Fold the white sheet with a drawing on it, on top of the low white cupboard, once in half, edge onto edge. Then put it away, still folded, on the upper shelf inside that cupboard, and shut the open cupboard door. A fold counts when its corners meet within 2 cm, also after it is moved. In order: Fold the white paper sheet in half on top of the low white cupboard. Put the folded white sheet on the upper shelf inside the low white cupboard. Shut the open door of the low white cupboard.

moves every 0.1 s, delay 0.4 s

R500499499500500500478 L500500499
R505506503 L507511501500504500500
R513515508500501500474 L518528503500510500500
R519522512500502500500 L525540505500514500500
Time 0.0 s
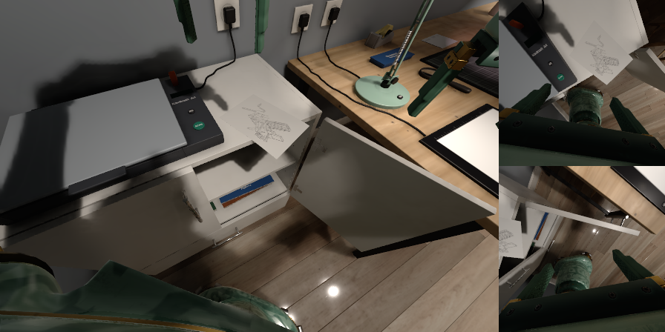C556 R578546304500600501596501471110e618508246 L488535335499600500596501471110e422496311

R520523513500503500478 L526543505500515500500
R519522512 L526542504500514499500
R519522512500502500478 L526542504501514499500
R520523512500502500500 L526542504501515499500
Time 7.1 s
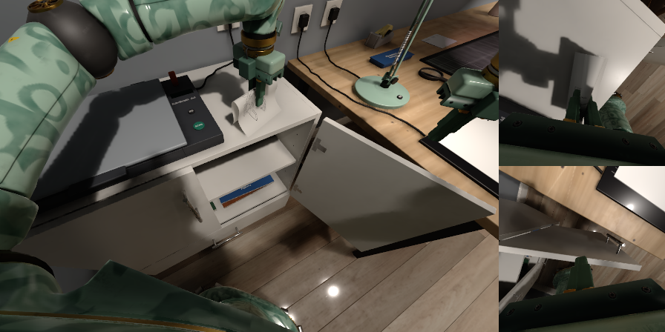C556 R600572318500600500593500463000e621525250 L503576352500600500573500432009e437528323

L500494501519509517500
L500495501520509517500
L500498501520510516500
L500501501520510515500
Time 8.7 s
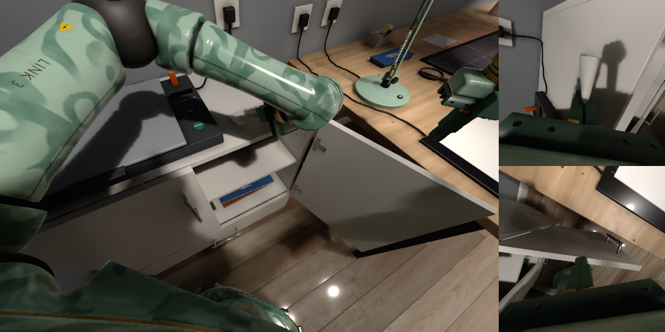C556 R600571318500600500593500463000e621525249 L505582351464564568530577444002e457523320

L512499477500500500535
L512500477
L511500477
L511500478
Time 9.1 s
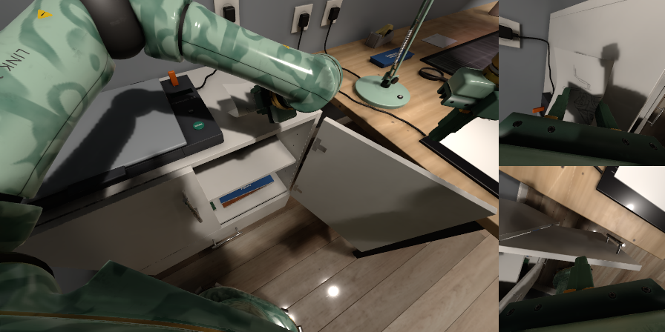C556 R600571318500600500593500463000e621525249 L504576353464564568530577443044e455520320

L507500486e510498496
Le501502500
hold
hold
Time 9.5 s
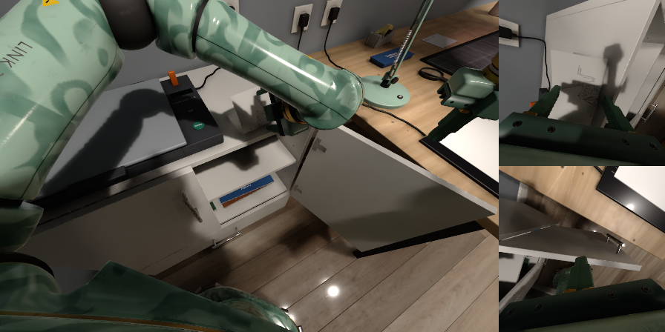C556 R600571318500600500593500463000e621525250 L509576343464564568530577444079e462515317

L500499499
L501501500500500500505
L512511504500498500500
L524524509500495500503
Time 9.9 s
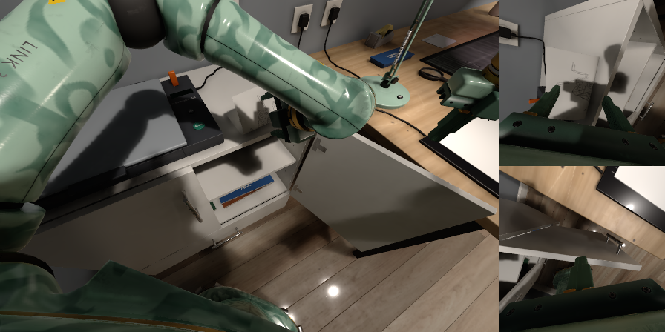C556 R600572318500600500593500463000e621525250 L511577340464564568530577443079e464515316

L527531510500495500500
L521532510500496500500
L510530509
L501526507e501526501
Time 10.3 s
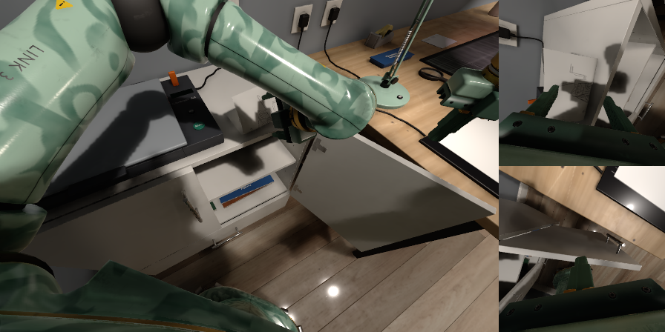C556 R600571318500600500593500463000e621525250 L513579341463564567531577444084e467517316

L498516503
L499504500
L501490496
L502477492
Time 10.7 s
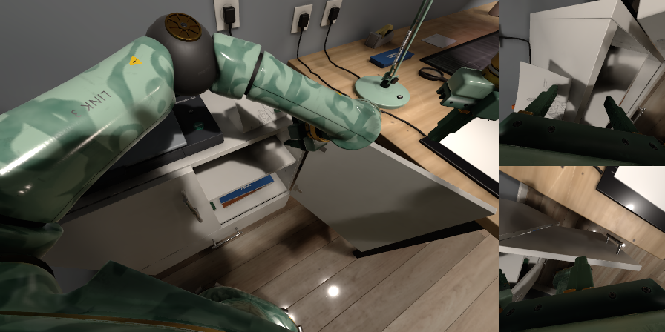C556 R600572318500600500593500463000e621525250 L522592345458564564534577446087e477531313

L490477486
L475488479
L466496478
L464499478
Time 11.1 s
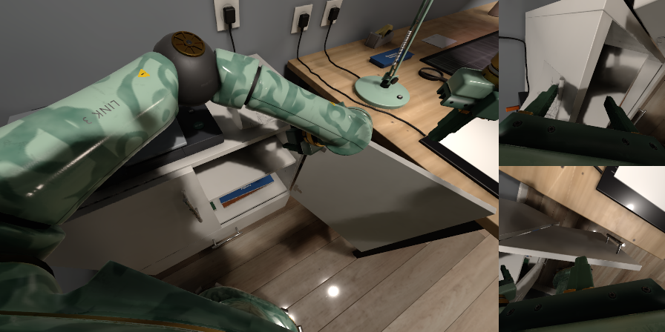C556 R600572318500600500593500463000e621525250 L521594346459564565534577446087e476533313

L469504482
L475511488e488501505
L483518496e492512505
L491521502e496517504
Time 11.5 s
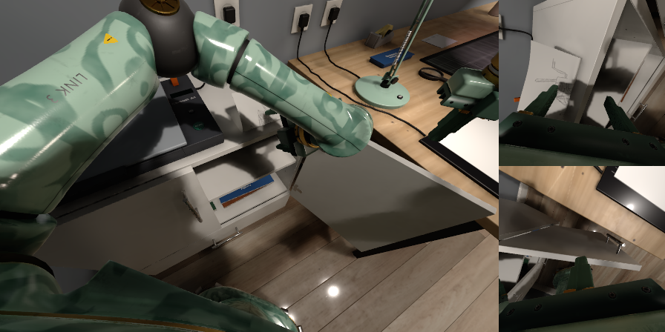C556 R600572318500600500593500463000e621525250 L513588338460564565534577446087e471522315

L497514502e499512502
L499504500e500504501
L501492497e500493499
L504480496499500499497e501484497
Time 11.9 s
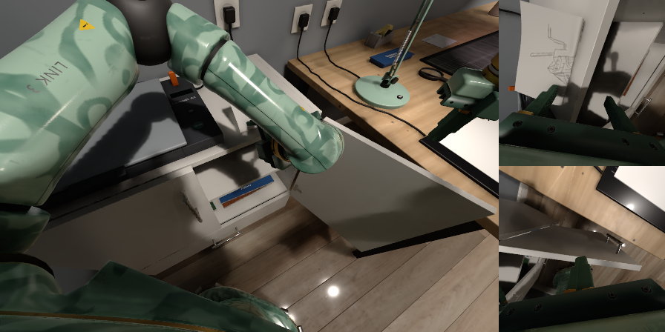C556 R600572318500600500593500463000e621525250 L502593333459564565534577446087e465522318

L508478504e500488498
L512485515500500500500e500499500
L514493524e501509501
L514497526e501515502
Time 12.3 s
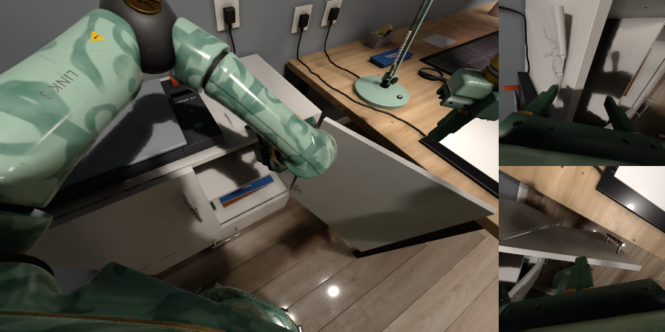C556 R600572318500600499593500463000e621525249 L502595333459564565534577446087e465523318

L509498517e501510501
L503499506
hold
hold
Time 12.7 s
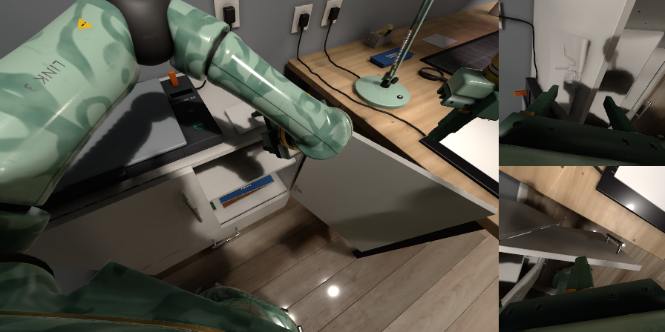C556 R600572318500600500593500463000e621525249 L506588339459564565534577446085e465522317

L497500485500502500500
L494501471500505500500
L493507475
L494515487500502500500
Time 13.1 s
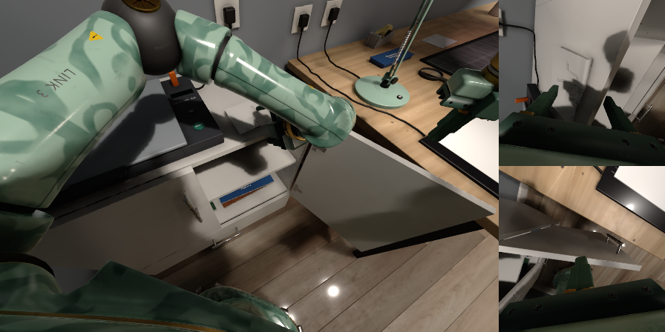C556 R600572318500600500593500463000e621525250 L509588344459564565534577446085e466524318

L496519498
L496519502
L497512502e497513503
L499502499
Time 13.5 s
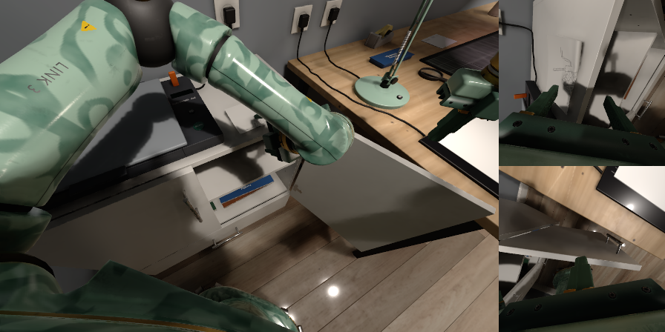C556 R600572318500600500593500463000e621525250 L507590336462564567532577444085e466522317

L501490497
L505478495
L516478501
L526488509
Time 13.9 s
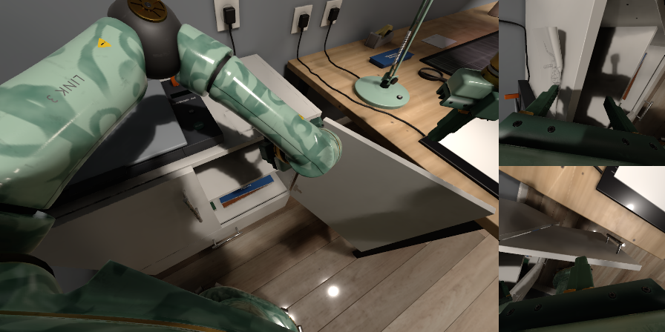C556 R600572318500600500593500463000e621525250 L506596336463563568531577445086e466526318

L524502513e513516497
L515512513e507523500
L505518510
L499520506
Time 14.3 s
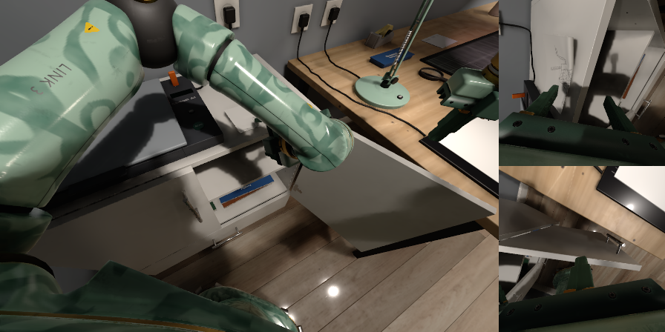C556 R600571318500600500593500463000e621525250 L509589335463564567531577444085e468521317

L498513503
L499502500
L501488496
L499475494499500499497
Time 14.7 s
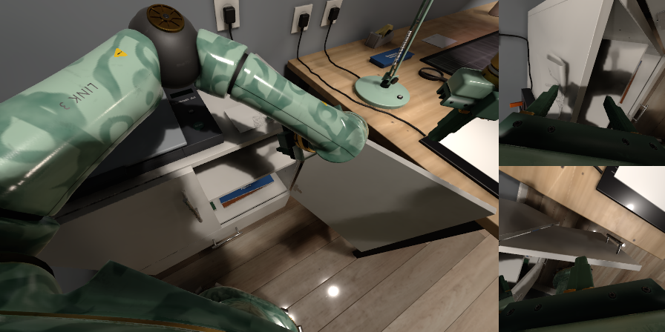C556 R600572318500600500593500463000e621525250 L516593340462564567531577444085e471529316

L485477501
L472489509
L479498508
L493499503
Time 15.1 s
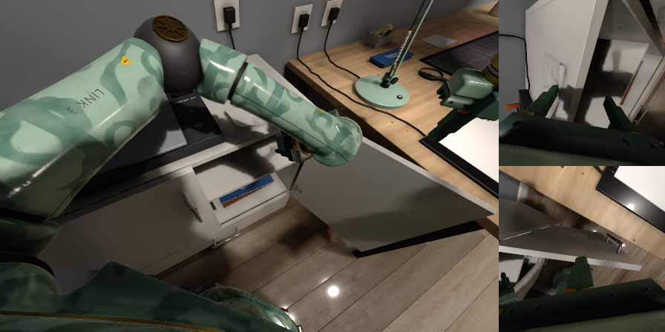C556 R600572318500600499593500463000e621525249 L516594340462564567531577444085e471530316

hold
hold
hold
hold
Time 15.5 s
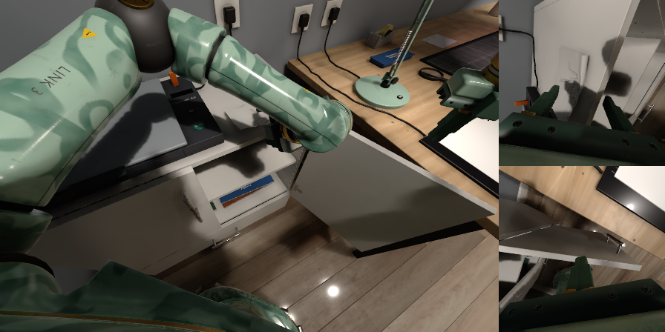C556 R600572318500600500593500463000e621525249 L508588342463565567532576444082e464524318

hold
L499507500500500500503e498510502
L498515502
L498518502500499500500
L499516500
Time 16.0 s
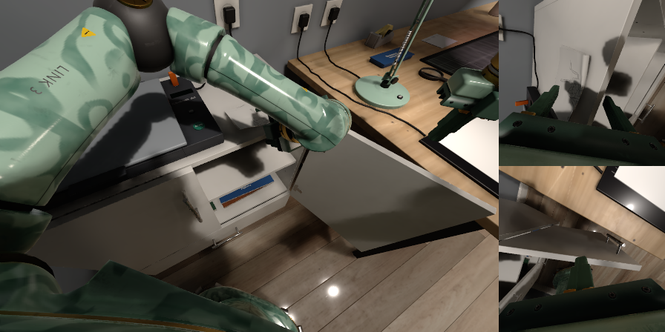C556 R600572318500600500593500463000e621525250 L508588343463564567532577444082e463524318

L503510492500499500500
L508503484
L510500480
L510500480
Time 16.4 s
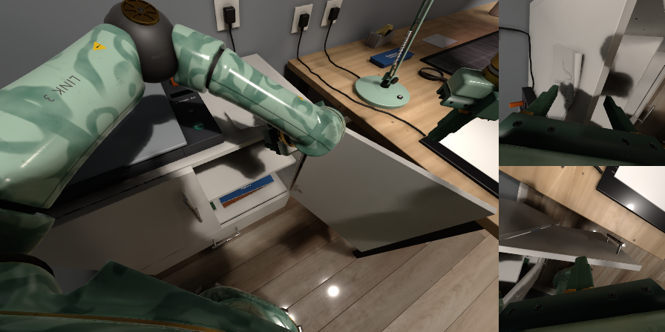C556 R600572318500600500593500463000e621525250 L508593343462564567532577444085e463529319

L510501480
L509499481499500500478
L504494490
L499490499499500499464
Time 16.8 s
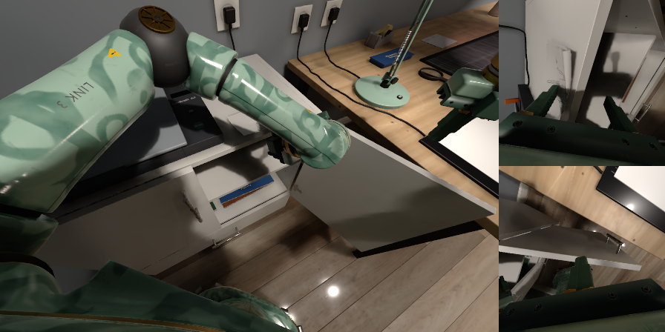C556 R600572318500600500593500463000e621525250 L510596338462564567532577445086e468529317

L496489506
L495486508499500499460e490494504
L494480510499499500460e487491504
L493478510499500500494e486489504
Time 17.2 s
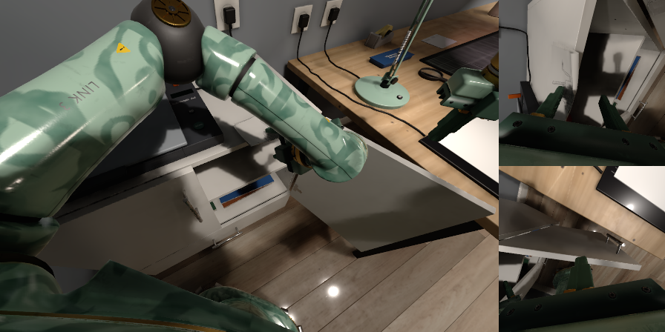C556 R600572318500600500593500463000e621525250 L514594332461563567532578445064e474525315

L495485507500500500500
L498495503500500500495
L500499500
hold
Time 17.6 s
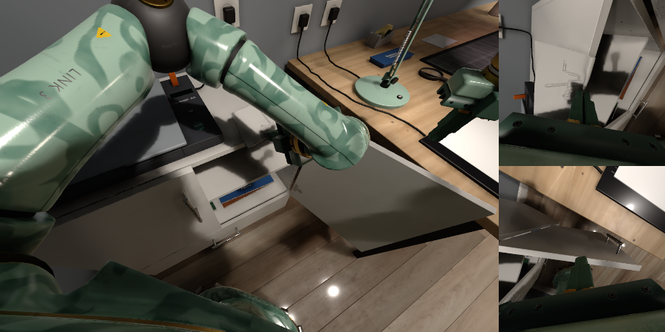C556 R600572318500600500593500463000e621525250 L512588335461564566532577445002e470522316

hold
hold
hold
hold
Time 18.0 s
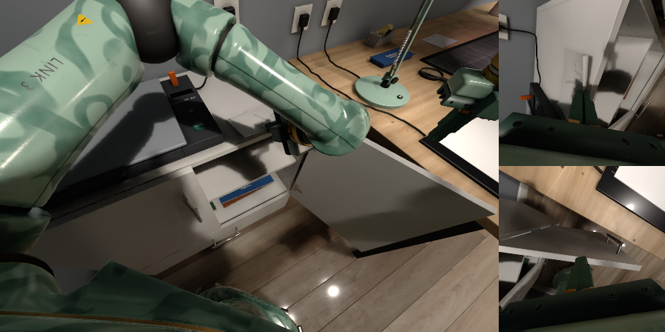C556 R600572318500600500593500463000e621525250 L511584337462565566532576444002e467519316

L505487490495500497500
L510476481489500493500
L515478476486500492500
L520489475485500492500
L525502473484501491500e503512502
L526513474485501491500
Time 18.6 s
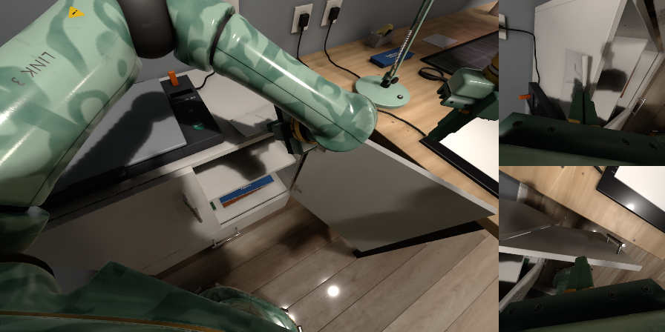C556 R600572318500600500593500463000e621525249 L513580334464569563534572440002e467518316

L522529484491501494500
L518542493
L514549500500501500500e515542498
L511550504503501501500e514543495
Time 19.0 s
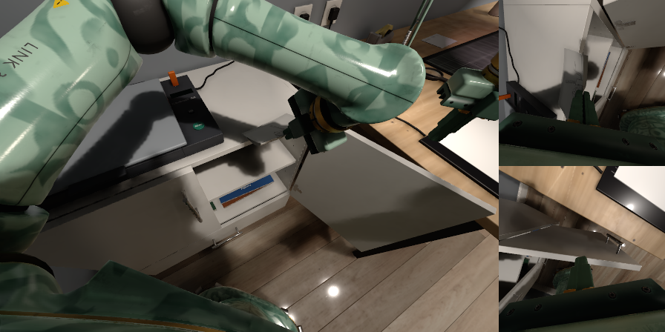C556 R600572318500600500593500463000e621525250 L522578323474586545542552425002e467516316

L508551507505501502500e512541493
L506550509506501502500e511539491
L500547517507501503500e507537491
L493542526510501505500
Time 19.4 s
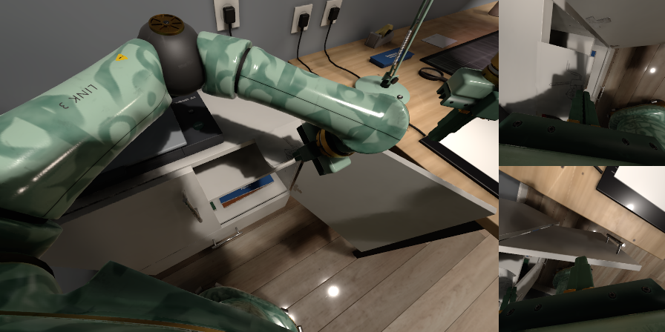C556 R600572318500600500593500463000e621525250 L530596320477588541543547423002e473531315

L486535534512501506500
L481528539513501506500
L479525539512501506500
L480525535511501506500
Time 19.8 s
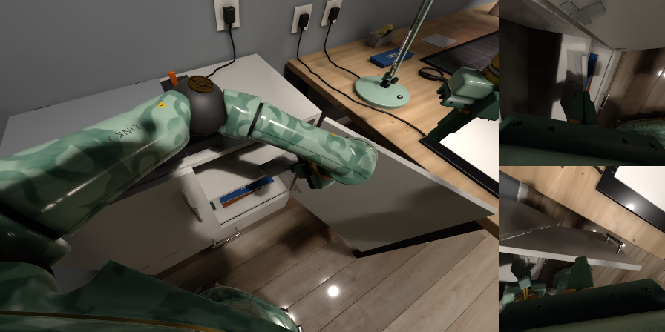C556 R600572318500600500593500463000e621525250 L531617326473583549540556427002e478548312

L483526529509501505500
L486526523507501503500
L489524520505500502500
L490520518503500501500
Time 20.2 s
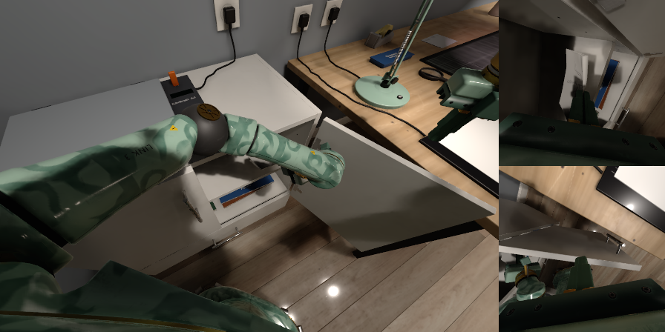C556 R600572318500600500593500463000e621525250 L524630342466571562533571438002e477558309

L490516518502501500500
L491514516
L494508510
hold
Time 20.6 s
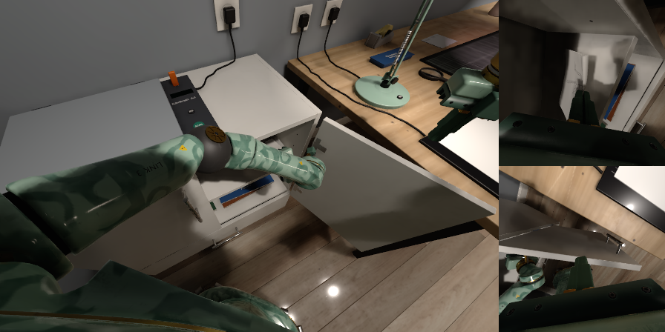C556 R600572318500600500593500463000e621525250 L519641352463564567530577444002e478567305

hold
hold
hold
L499497501500500500512
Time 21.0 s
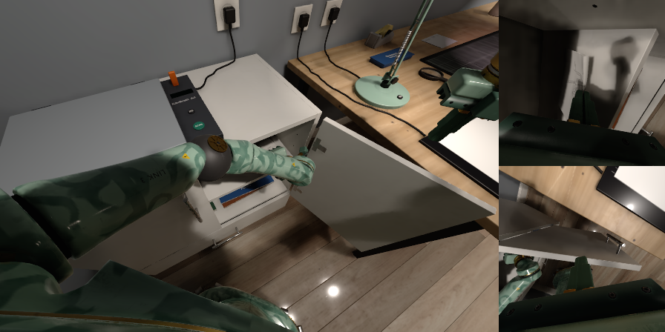C556 R600572318500600500593500463000e621525250 L515646358464563569530578444002e478570302

L498495503500500500526
L497494504
L498495502
L504497493
L510498482
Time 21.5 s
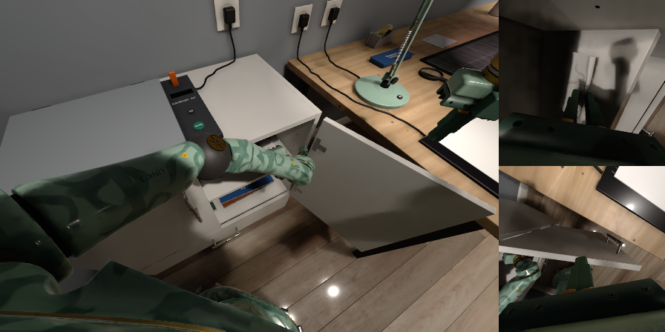C556 R600572318500600500593500463000e621525250 L515646358464563569530578444026e478570303

L513497475499500500500e507497497
L513494474497500499500
L516487471494500497500
L517482468491499495500
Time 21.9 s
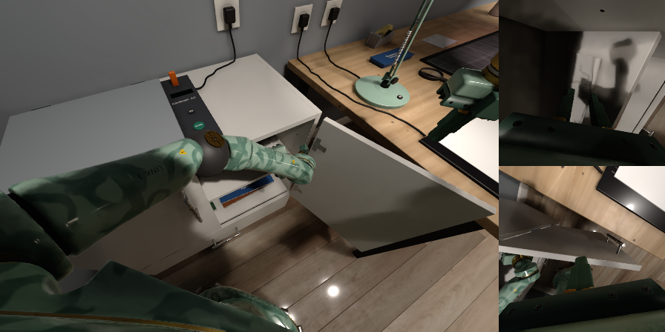C556 R600572318500600500593500463000e621525250 L516644357464563569530577444028e477569304

L517480466490499494500
L516481469490500495500
L510487481493500497500
hold
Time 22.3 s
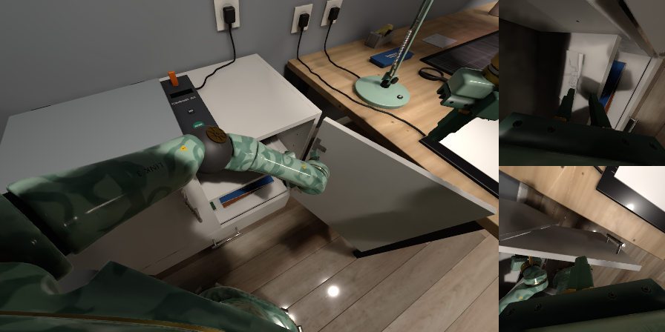C556 R600572318500600500593500463000e621525250 L523640344466569564532573439028e479567304

hold
hold
R500515501 L501482486495499497500e495485509
R500531503 L501464473490497494500
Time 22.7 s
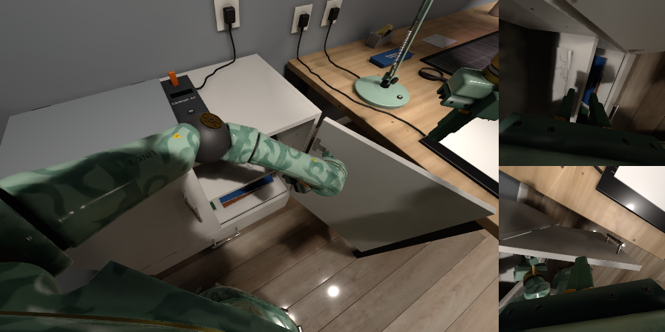C556 R600572318500600500593500463000e621525250 L528634334471578556536563431028e478562307

R500538504 L499456470488496493500
R500537503 L497454473488496493504
R496531499501500500500 L493453479489496494500
R491524492 L489452485490495495504
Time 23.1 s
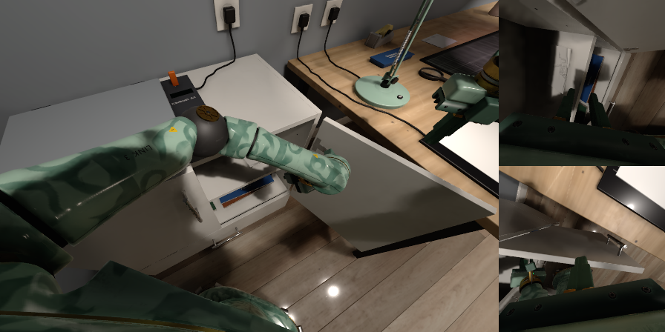C556 R600576318500600499593500463000e621526250 L528629330472581551539558429028e477559309

R484514484501501500500 L485451491492495495500
R477505478500502500500 L483450494493495495503
R468501472499503501500 L482449495493494495500
R463500470500505500500 L481450495492494496506e473467505
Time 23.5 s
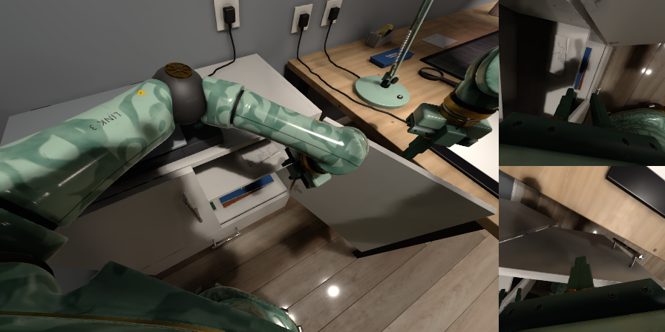C556 R599592319500600500593500462000e621535251 L526609320479591535549541423036e470545316

R460499472500506500500 L479452497492495496500e470471503
R458499477499505500500 L476454500493495496509e466472501
R455499481499505500500 L469460505494494496500e459476500
R453499484500506500500 L462468510495494496512e453483499
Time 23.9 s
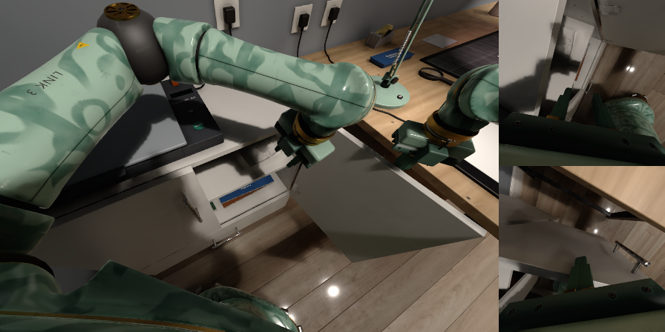C556 R588594309500600500591500459000e623536247 L519588317484596524557529423045e459529320

R451499487500506501500 L456477515496494496500e449493498
R450499489500505501500 L453483519496495497511
R449499492500505500500 L453487520497495498500
R449499494500505500500 L453488520497495498511
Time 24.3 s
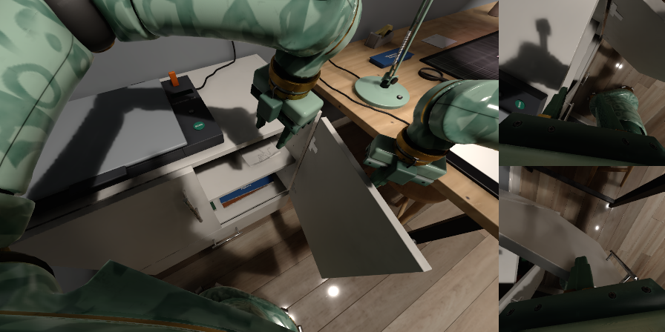C556 R569595300501600500587499451000e622534250 L507570318489598513565517426065e444518321

R450499499500505500500e465497532 L453488520497495498500
R450500504500505501500 L453488521498495498511
R453500509500505501500 L453489520498495497500
R455499512500505500500 L453490520497495497511e465509484
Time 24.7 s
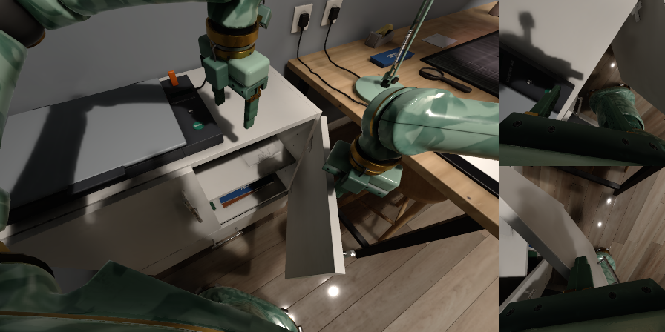C556 R547594296500600500583500444000e612531262 L488563326493599508571510430087e422516319

R459499515500504500500 L453489520497495498500
R464500516500504501500 L457490519498495498500
R468500518501503501500 L474493511499497499500
R471500519501503500500
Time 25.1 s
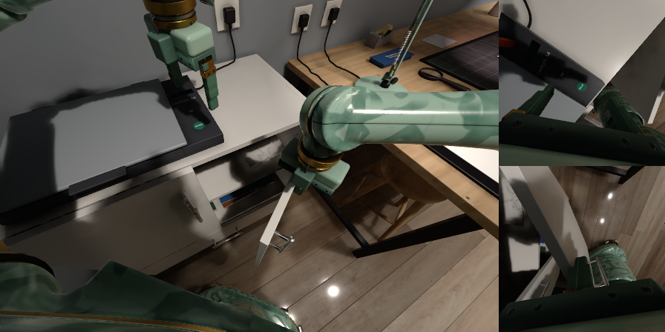C556 R525594299500600500578499438000e596529276 L467558335498600503576504436109e403518312

R475500519501503500500 L500499500
R478500518501502501500
R482500517500502501500
R486500516500502500500e483507503
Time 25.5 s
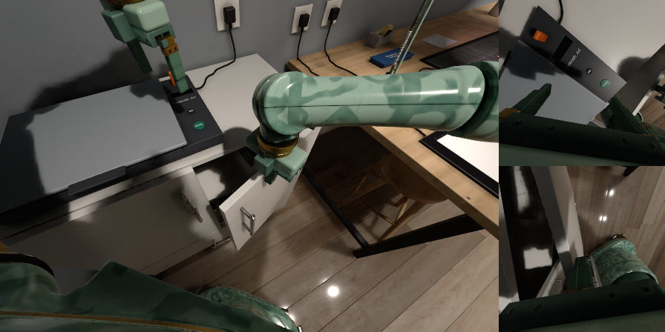C556 R510594306500600500575499434000e579528283 L453555342501600500580499440110e393520306

R489500516501502500500
R490500515
R495499510
R499499504
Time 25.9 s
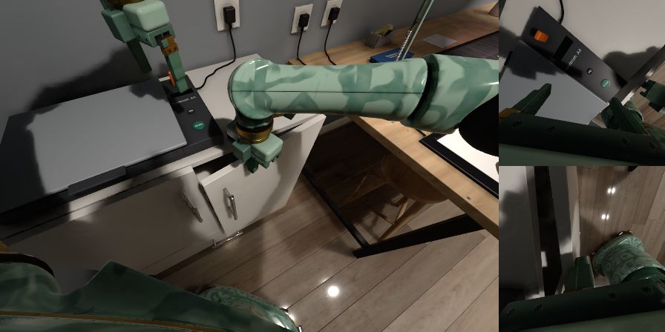C556 R500594313500600499572499431000e568529286 L453555342500600500580500440110e393520306

hold
hold
R507492489500500500510
R515483478500500500540
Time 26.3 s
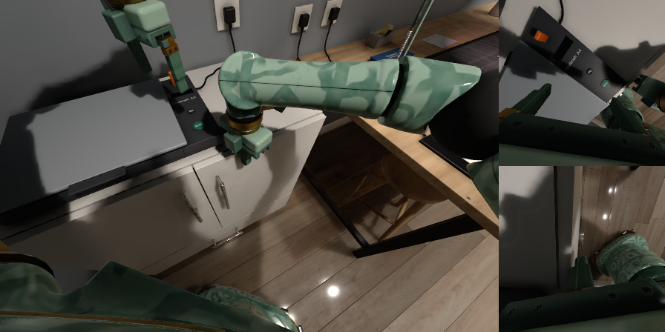C556 R497594318500600499571499430000e562531287 L453555342500600500580500440110e393520306

R521474473500500500540
R525467473500501500540
R527463473499501500540
R526464475499500500540
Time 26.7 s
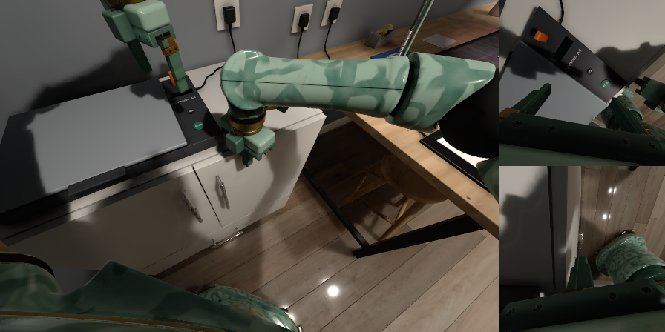C556 R499592315500600500571500430013e563530287 L453555342500600500580500440110e393520306

R516478484499500499530
R506492494499500499500
hold
hold
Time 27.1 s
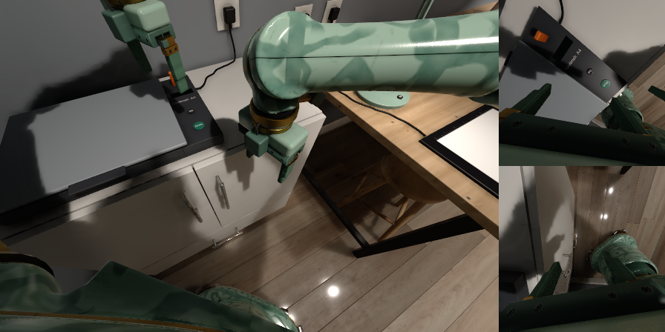C556 R509578304499600501571501429095e576518283 L453555342500600500580500440110e393520306

hold
hold
hold
R501500500
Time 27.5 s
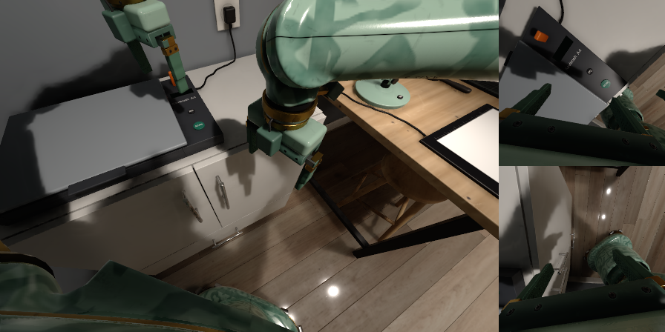C556 R512574301500600500571500429110e581513280 L453555342500600500580500440110e393520306

hold
hold
R500499499
hold
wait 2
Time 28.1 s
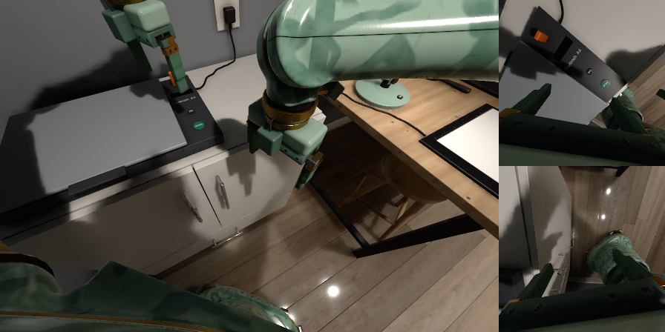C556 R512574302500600500571500429110e581513280 L453555342500600500580500440110e393520306

hold
hold
hold
hold
